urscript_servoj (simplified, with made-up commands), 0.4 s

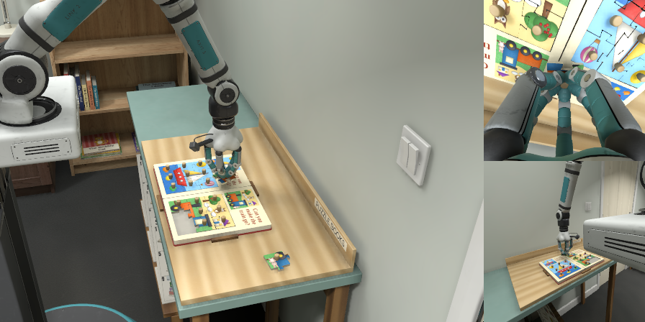R joints -3 41 113 0 25 -58, 533 24 87, 0 0 -100, 49 87 0, 6, tips 0 -11 146, 10 -3 147, 6 9 146, -6 9 147, -10 -3 147. Torso joints 780. Base. Camera 228 -1215 911, 24 82 -53, 96 -27 1
servoj([-0.0482, 0.7177, 1.9780, 0.0008, 0.4395, -1.0079])
rq_move(246)
set_thumb([0.000, -0.011, 0.146])
set_index([0.010, -0.003, 0.147])
set_middle([0.006, 0.009, 0.146])
set_ring([-0.006, 0.009, 0.147])
set_little([-0.010, -0.003, 0.147])
set_torso([0.780])
set_base([0.000, 0.000, 0.0000])

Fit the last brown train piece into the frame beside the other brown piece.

servoj([0.0922, 0.6183, 2.2149, -0.0061, 0.3125, -1.8197])
rq_move(244)
set_thumb([0.000, 0.006, 0.135])
set_index([-0.015, 0.005, 0.128])
set_middle([-0.007, -0.011, 0.129])
set_ring([0.009, -0.013, 0.129])
set_little([0.015, 0.005, 0.128])
set_base([0.000, 0.000, 0.0001])
